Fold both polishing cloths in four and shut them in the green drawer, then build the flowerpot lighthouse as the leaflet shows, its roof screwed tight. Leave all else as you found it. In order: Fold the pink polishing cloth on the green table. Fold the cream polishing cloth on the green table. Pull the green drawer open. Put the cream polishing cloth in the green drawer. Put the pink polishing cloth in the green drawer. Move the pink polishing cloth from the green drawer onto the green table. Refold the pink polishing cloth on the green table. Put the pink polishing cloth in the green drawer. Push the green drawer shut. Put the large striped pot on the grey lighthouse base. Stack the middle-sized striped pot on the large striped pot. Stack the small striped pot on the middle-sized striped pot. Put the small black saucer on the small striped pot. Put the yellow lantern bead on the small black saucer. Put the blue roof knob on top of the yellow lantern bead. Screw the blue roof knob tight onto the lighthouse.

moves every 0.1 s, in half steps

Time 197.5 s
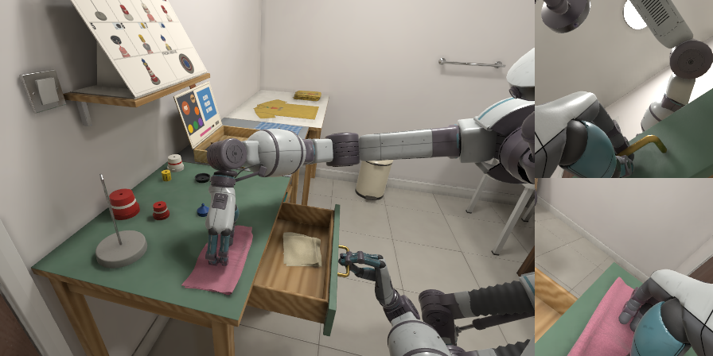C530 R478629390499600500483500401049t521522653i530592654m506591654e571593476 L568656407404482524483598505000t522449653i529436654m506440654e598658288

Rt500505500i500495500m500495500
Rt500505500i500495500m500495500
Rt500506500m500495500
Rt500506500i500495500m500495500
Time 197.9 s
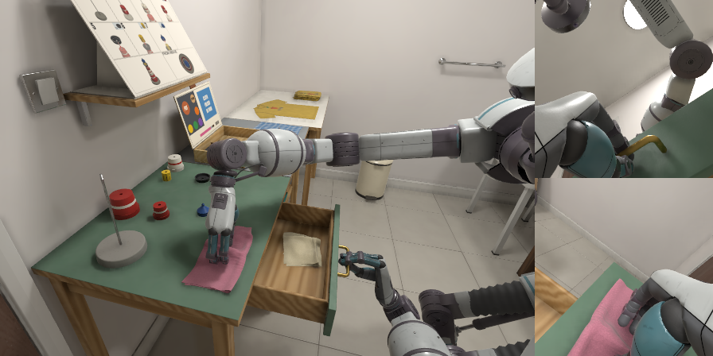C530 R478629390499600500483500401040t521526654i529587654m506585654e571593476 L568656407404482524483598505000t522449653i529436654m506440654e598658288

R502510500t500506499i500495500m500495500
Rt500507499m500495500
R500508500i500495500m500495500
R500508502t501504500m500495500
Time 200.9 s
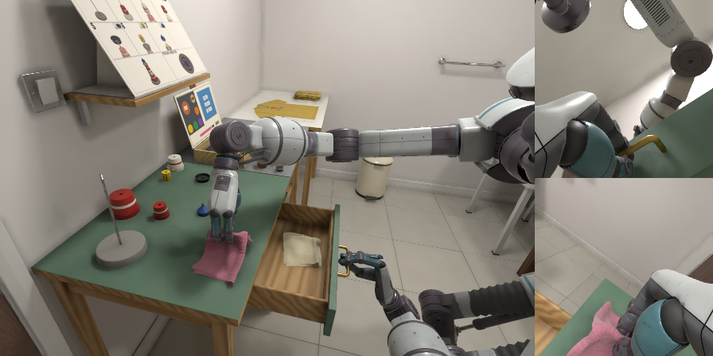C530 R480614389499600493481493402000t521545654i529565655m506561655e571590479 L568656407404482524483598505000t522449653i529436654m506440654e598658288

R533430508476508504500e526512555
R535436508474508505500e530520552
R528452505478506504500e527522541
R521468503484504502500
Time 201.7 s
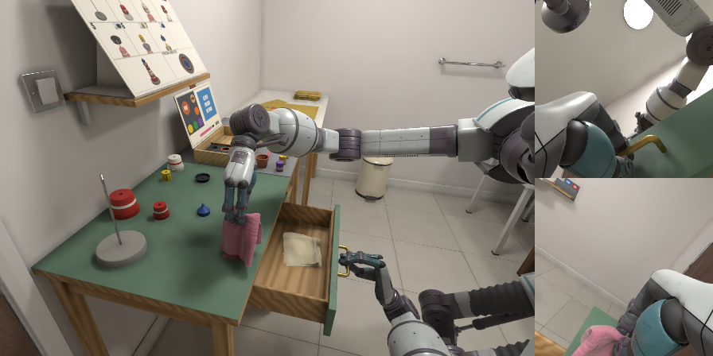C530 R487601390493597475477474406000t521545654i529565655m506561655e578594491 L568656407404482524483598505000t522449653i529436654m506440654e598658287

hold
hold
hold
hold
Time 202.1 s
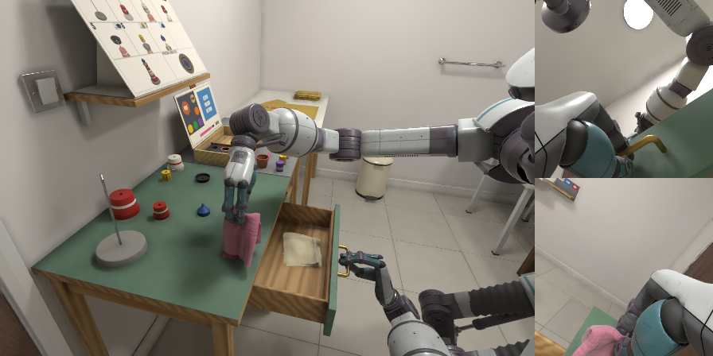C530 R487601390494597475477474406000t521545654i529565655m506561655e578594491 L568656407404482524483598505000t522449653i529436654m506440654e598658287

hold
hold
hold
hold
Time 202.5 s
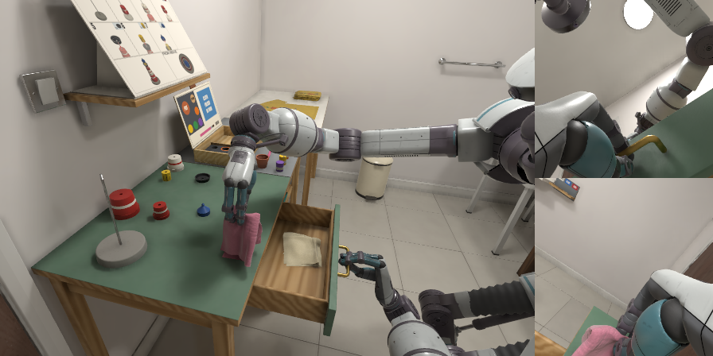C530 R487601390494597475477474406000t521545654i529565655m506561655e578594491 L568656407404482524483598505000t522449653i529436654m506440654e598658287

hold
hold
hold
hold
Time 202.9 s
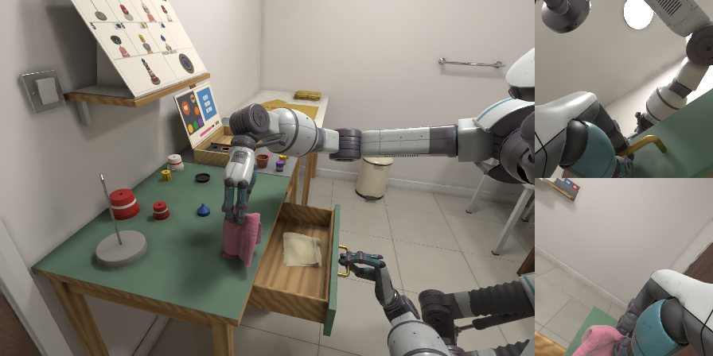C530 R487601390494597475477474406000t521545654i529565655m506561655e578594491 L568656407404482524483598505000t522449653i529436654m506440654e598658287

hold
hold
hold
hold
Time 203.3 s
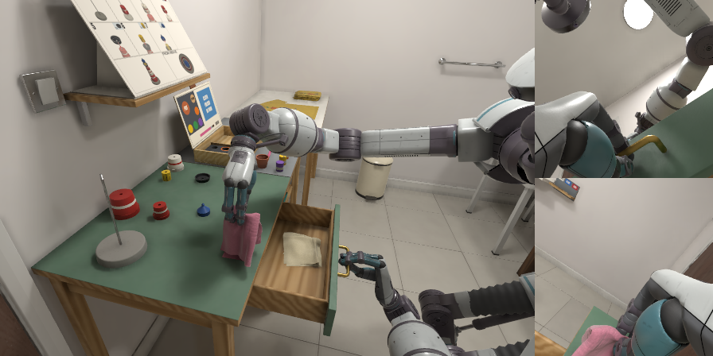C530 R487601390494597475477474406000t521545654i529565655m506561655e578594491 L568656407404482524483598505000t522449653i529436654m506440654e598658287

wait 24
Lt506479492i500522490
hold
hold
hold
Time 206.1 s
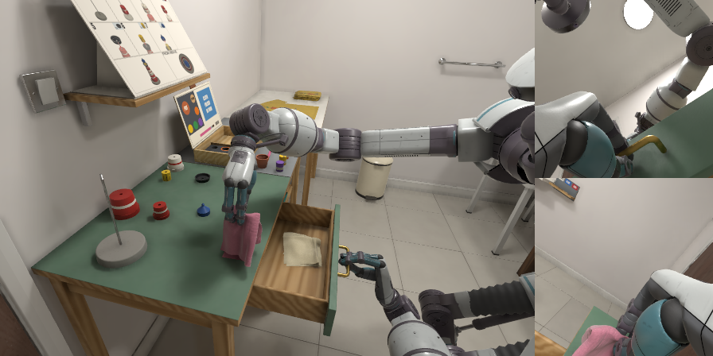C530 R487601390494597475477474406000t521545654i529565655m506561655e578594491 L568656407404482524483598505000t522449653i528436654m506440654e598658287

hold
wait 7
R529498493
R558498483
R585500476
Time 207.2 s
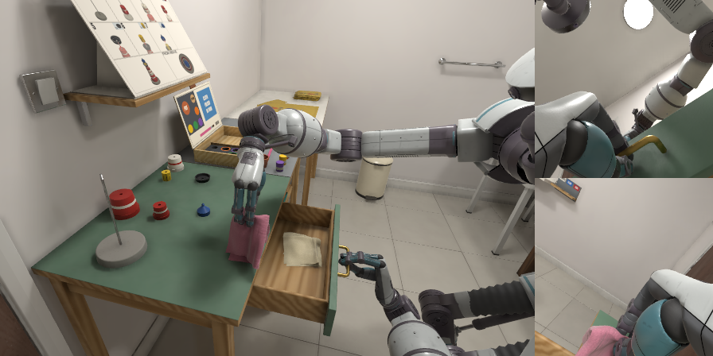C530 R495600388493597475476474406000t521545654i529565655m506561655e580596493 L568656407404482524483598505000t522449653i528436654m506440654e598658287

R602502470498500499500e533520539
R605514467e535526539
R599528466496498499500e535536530
R578562468492498500500e538556519 Lt504479492m500507495
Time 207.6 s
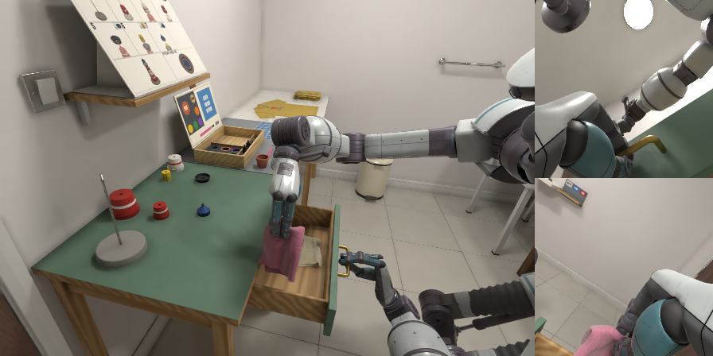C530 R516605381493596473477472407000t521545654i529565655m506561655e587602501 L568656407404482524483598505000t522449653i528436654m506440654e598658287

R553582474490500501500
R535592483492500500500
R523588494494498501500
R515582509 Li501522489m501505497
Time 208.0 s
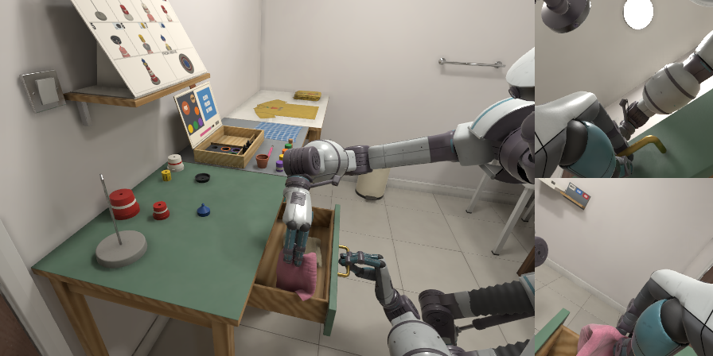C530 R523624378492594468477467408000t521545654i529565655m506561655e596616503 L568656407404482524483598505000t521449653i528436654m505441653e598658287

R511574520498500499500
R509564529500500498500e536524520
R509558535e535516524
R510552541502500500500
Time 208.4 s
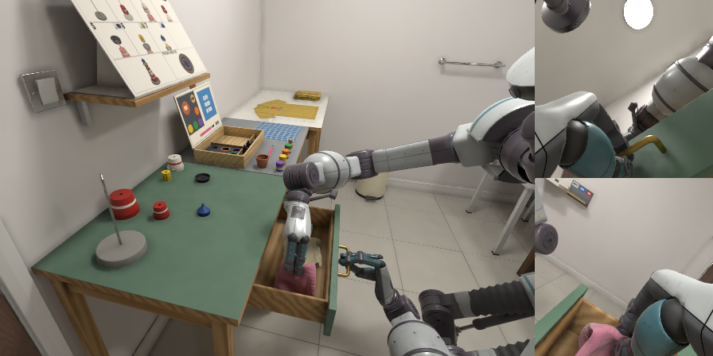C530 R525638385493594468477467408000t521545654i529565655m506561655e604622507 L568656407404482524483598505000t521449653i528436654m506441653e598658288

R513550544504500499500
R513544544
R511542545504500499500
R511540543506500499500
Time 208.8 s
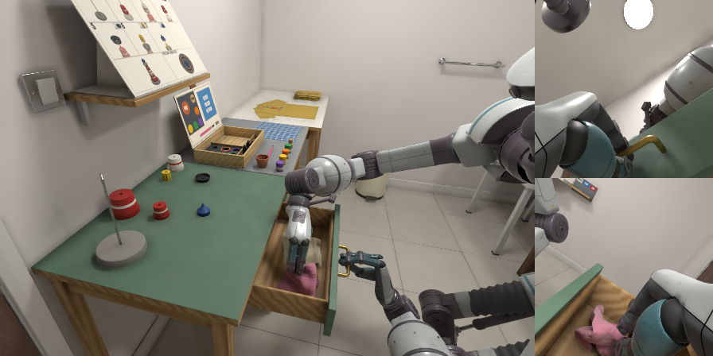C530 R527648394493595470477470408000t521545654i529565655m506561655e612625512 L568656407404482524483598505000t521449653i528437654m506441653e598658288

R510534541506500499500
R511530536506500499500
R508524533
R504514517t501508497i500497498m499502499
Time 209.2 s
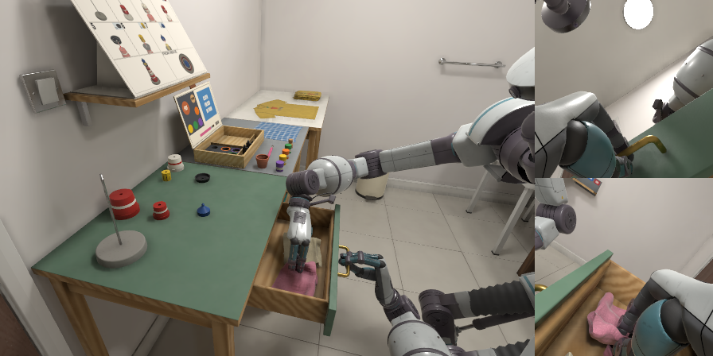C530 R529654402494596473477472407000t521545654i529565655m506561655e617626516 L568656407404482524483598505000t521449653i528437654m506441653e598658288

R501504506502500500500t500495499i500511500m499515501
Rt500487500i500519501m500520500
Rt500484501i500520500m500517500
Rt500488500i500513499m500512499
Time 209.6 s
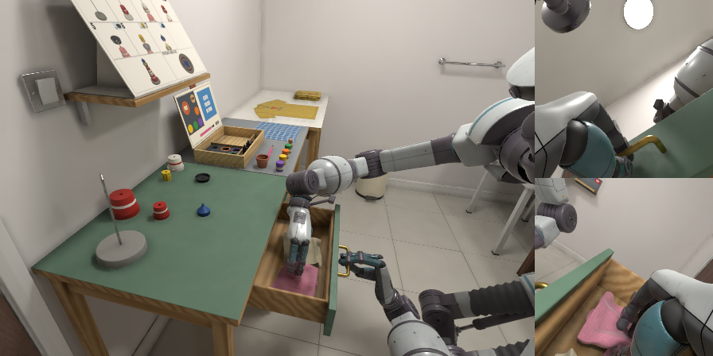C530 R529654402494596474477473407028t521534653i530583655m506581655e618625516 L568656407404482524483598505000t521449653i528437654m506441653e598658288

Ri500505499
Ri500501500
Rt500498500
hold
R502496500502500500500
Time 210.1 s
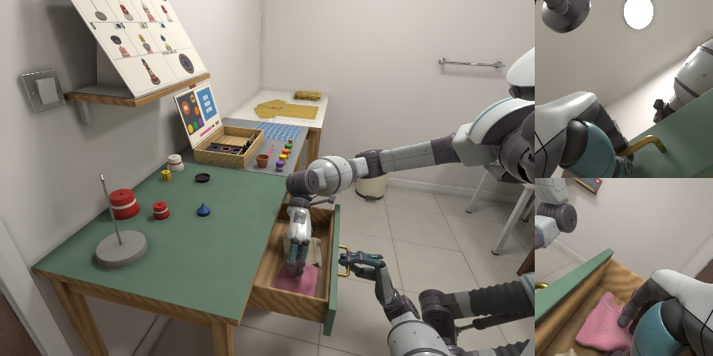C530 R529654402494596474477473407035t521530653i530586655m506585654e617625516 L568656407404482524483598505000t521449653i528437654m506441653e598658288

R503478497510500498500
R506462492517500496500t500500501
R516466481525500494500e451452494
R527484477531500492500t500501500
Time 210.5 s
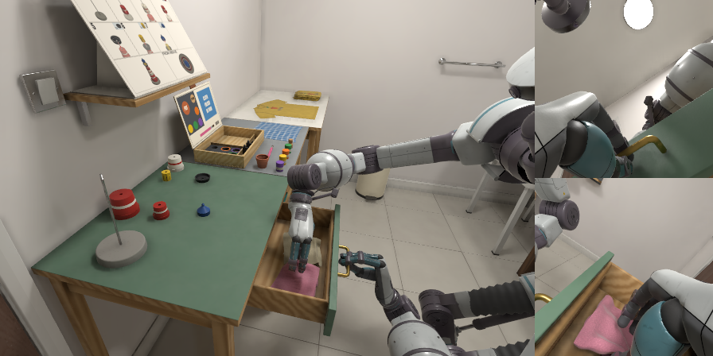C530 R531649401497599485476485404035t521530654i530586655m506585654e611619516 L568656407404482524483598505000t521449653i528437654m506441653e598658288

R526508479526500495500
R517528487516500496500
R509536496510500498500
R503534497
